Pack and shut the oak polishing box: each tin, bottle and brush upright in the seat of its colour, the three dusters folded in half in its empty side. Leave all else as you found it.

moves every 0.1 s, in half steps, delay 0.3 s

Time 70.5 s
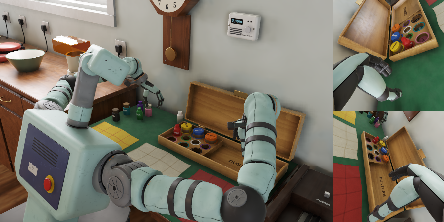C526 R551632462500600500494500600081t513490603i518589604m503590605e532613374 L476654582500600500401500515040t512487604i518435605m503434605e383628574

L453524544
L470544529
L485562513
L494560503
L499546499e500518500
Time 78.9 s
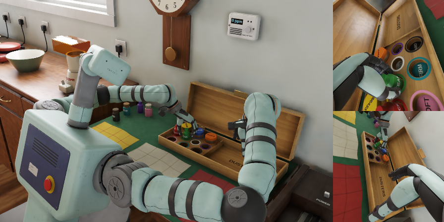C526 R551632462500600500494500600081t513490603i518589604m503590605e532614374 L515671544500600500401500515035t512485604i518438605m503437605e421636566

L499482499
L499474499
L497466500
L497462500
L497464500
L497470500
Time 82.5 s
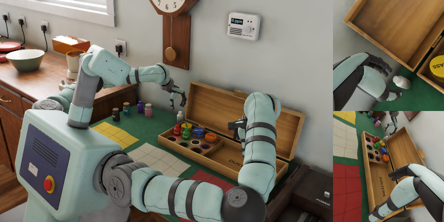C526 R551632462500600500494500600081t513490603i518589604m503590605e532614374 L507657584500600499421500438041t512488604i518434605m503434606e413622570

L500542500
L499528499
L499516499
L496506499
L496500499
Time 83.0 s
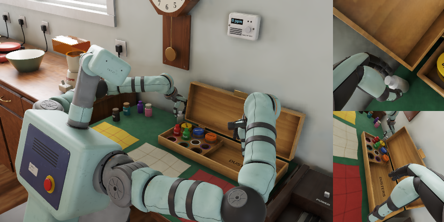C526 R551632462500600500494500600081t513490603i518589604m503590605e532614374 L510670588500600500424500435041t512488604i518434605m503434606e417629568

hold
hold
Lt500494500i500505500m500506499
Lt500489500i500511500m500512499
Lt500488500i500512500m500512500
Lt500497500i500503500m500502500
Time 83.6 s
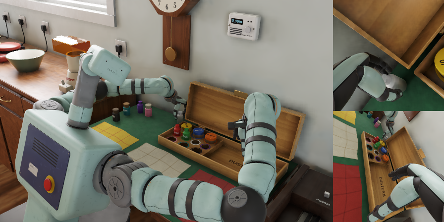C526 R551632462500600500494500600081t513490603i518589604m503590605e532614374 L510672587500600500424500435041t512488604i518434605m503434606e417630568

Lt501497499i500500499m500499499
Lt501491498i499502499m500501499
Lt501488497i499506498m500504498
Lt500490498
Lt500494499i500505499m500505499
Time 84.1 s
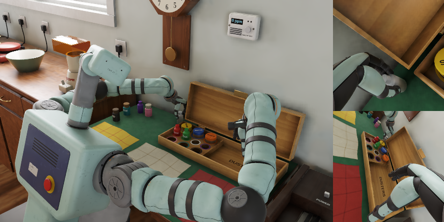C526 R551632462500600500494500600081t513490603i518589604m503590605e532614374 L510672587500600500424500435026t513480604i518442605m503441605e417630568

hold
hold
L497490500t500493498m501504499
L497482500
L496472499
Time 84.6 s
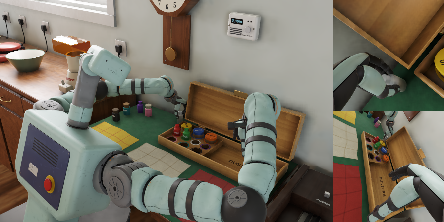C526 R551632462500600500494500600081t513490603i518589604m503590605e532614374 L510672587500600500424500435023t513479604i518443605m503442605e417630568

L494460497
L494444495e504470498
L491434492e503464497
L484438482499504499500
L475448468499510499500
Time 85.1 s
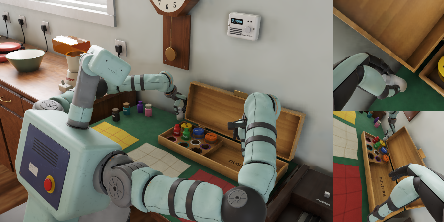C526 R551632462500600500494500600081t513490603i518589604m503590605e532614374 L510665587500600500424500435023t513479604i518444605m504442605e417628568

L466464457499516501500
L463476449499518501500t499491498
L466484443500518500500t500489498i500505499m500505499
L473486439500518500500t500488497i500506499m500506498
L487490441499520501500
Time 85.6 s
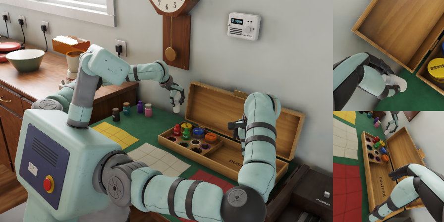C526 R551632462500600500494500600081t513490603i518589604m503590605e532613374 L504652579500600500418500442023t513479604i518444605m504442605e412620570

L501492446499522501500t500488497i500507499m500507498
L511494453497524500500t500490498i500506499m500506498
L517496458499526499500t500492498i500504499
L524498460500528500500
L530498457500528500500
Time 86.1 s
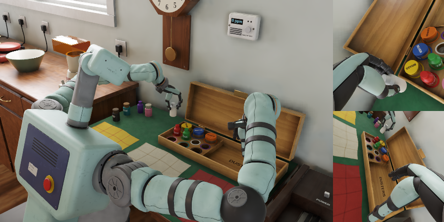C526 R551632462500600500494500600081t513490603i518589604m503590605e532613374 L502649564500600500409500459023t512478604i518444605m503442605e408618571

L536496454499526499500
L537496452499526499500
L537496452500526500500
L536498454500526500500
L533498454501526499500
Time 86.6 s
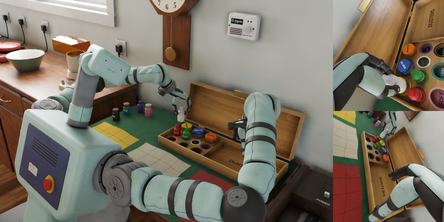C526 R551632462500600500494500600081t513490603i518589604m503590605e532613374 L511650552500600499401500483023t512479604i518444605m503442605e416621568

L530498457500526497500
L526502464499524499500
L522512471500520500500
L515532478
L508550486
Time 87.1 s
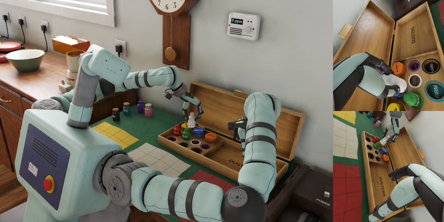C526 R551632462500600500494500600081t513490603i518589604m503590605e532613374 L521650540500600500400500508023t512479604i518444605m503442605e427623563

L501550493
L497540497
L497526500
L497514500499502499500
L497504500
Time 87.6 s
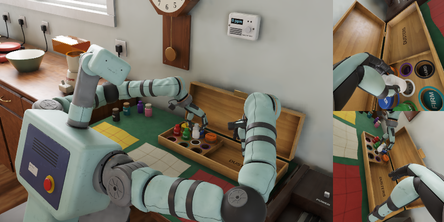C526 R551632462500600500494500600081t513490603i518589604m503590605e532613374 L524661536500600500401500514023t512479604i518444605m503442605e432629560

hold
hold
L496498499
L497502497503498500500
L497504497
L497506497
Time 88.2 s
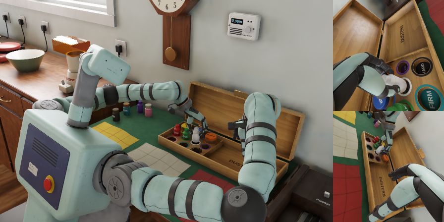C526 R551632462500600500494500600081t513490603i518589604m503590605e532613374 L524664536500600499401500515023t512479604i518444605m503442605e431633560

L496508499
L497508500t501491498i499503499
L497508500
L497508500
L497506500
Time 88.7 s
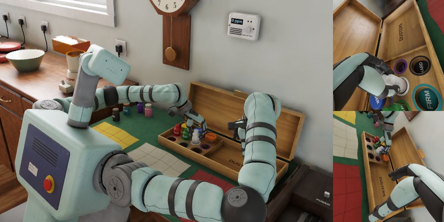C526 R551632462500600500494500600081t513490603i518589604m503590605e532613374 L524667536500600500401500515023t512479604i518444605m503442605e431634560

L497506500
L496506499
hold
L497500500
hold
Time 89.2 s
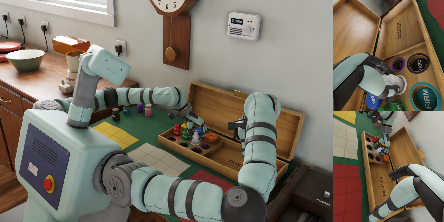C526 R551632462500600500494500600081t513490603i518589604m503590605e532613374 L524670536500600500401500515023t513479604i518444605m503443605e431635560

hold
Lt500492498m500504499
Lt500497500i500501500m500501500
Lt500501500i500499500m500499500
Lt500501500i500498500m500499500
Lt500502500i500498500m500498500
Lt500502500i500497500m500497500
Lt500504500i500496500m500496500
Lm500496500
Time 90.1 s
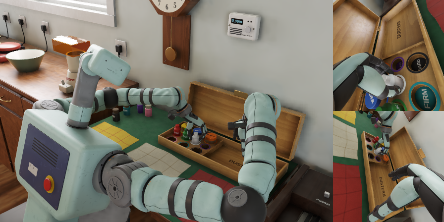C526 R551632462500600500494500600081t513490603i518589604m503590605e532613374 L524671536500600500401500515026t513481604i518443605m503441605e431636560

Li500497500
Li500497500
L497494500t500501500
L497490500
L497484500
L497474500
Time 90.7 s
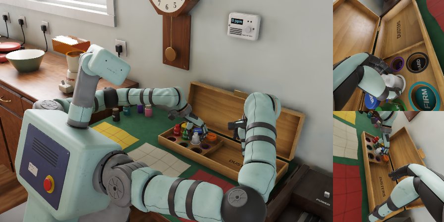C526 R551632462500600500494500600081t513490603i518589604m503590605e532613374 L524671536500600500401500515035t512485604i518438605m503437605e431636560

L496464499
L496460499
L497464500
L497470500
L499480499
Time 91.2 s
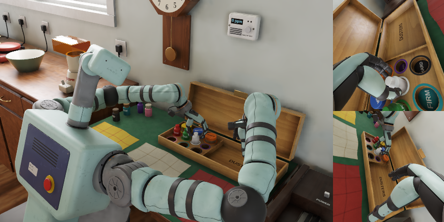C526 R551632462500600500494500600081t513490603i518589604m503590605e532613374 L524666536500600500401500514036t512485604i518436605m503436605e431633560

L499488499
hold
hold
hold
L493492504
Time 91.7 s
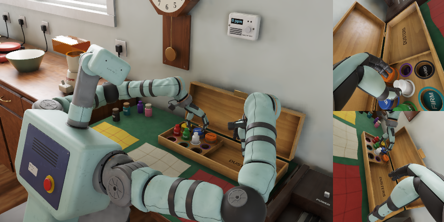C526 R551632462500600500494500600081t513490603i518589604m503590605e532613374 L524660536500600500401500515036t512485604i518436605m503436605e432630560

L489486509
L484478517
L477472528
L468474536500496500500
L462482544500492500500m501499500
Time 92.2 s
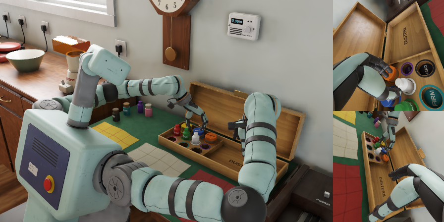C526 R551632462500600500494500600081t513490603i518589604m503590605e532613374 L523658537500600500401500514036t512485604i518436605m503436605e431629560

L460490548500486500500
L459494549500480500500t500501500
L455496556500478500500
L451496561500478500500
L449496562500478500500e451490520
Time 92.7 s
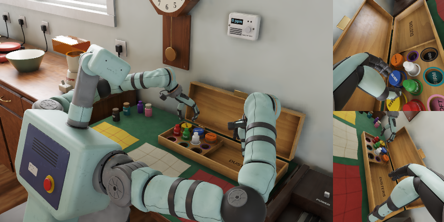C526 R551632462500600500494500600081t513490603i518589604m503590605e532613374 L514654548500600500400500506037t512485604i518436605m504436605e422627566

L449498562500478500500i500499500
L449498562500478500500
L449496562499478501500
L449496562500478503500
L449498562501476501500t500501500m500499500
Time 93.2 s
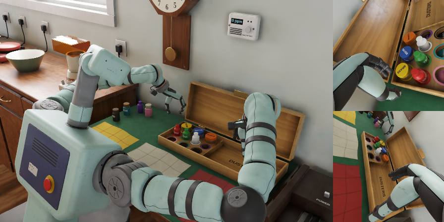C526 R551632462500600500494500600081t513490603i518589604m503590605e532614374 L501654565501600500401501485037t512486604i518436605m504435605e407625571

L449496562500478500500
L449496562500478500500
L451498561500478500500
L451496561500478500500i500499500
L449496562501478501500
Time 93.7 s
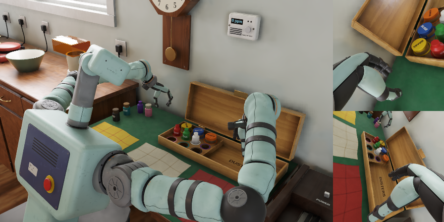C526 R551632462500600500494500600081t513490603i518589604m503590605e532614374 L488653582500600500406500465039t512486604i518435605m504435605e394623574

L449498562501478501500
L451498561500478500500
L451496561500478500500
L454496558500476500500
L456498555501476499500
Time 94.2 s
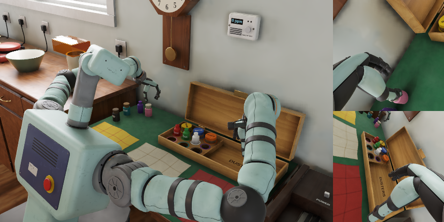C526 R551632462500600500494500600081t513490603i518589604m503590605e532614374 L474653599500600500416500446039t512487604i518435605m504435605e383622574

L460506548501482499500
L467518538501486501500
L478542526501492501500
L488562513
L493560504
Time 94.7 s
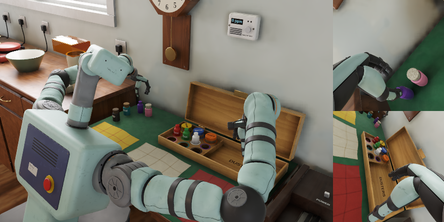C526 R551632462500600500494500600081t513490603i518589604m503590605e532614374 L462655614500600500428500430039t512487604i518434605m504435605e376621573

L497548500
L500532497
L500518497
hold
L499500499
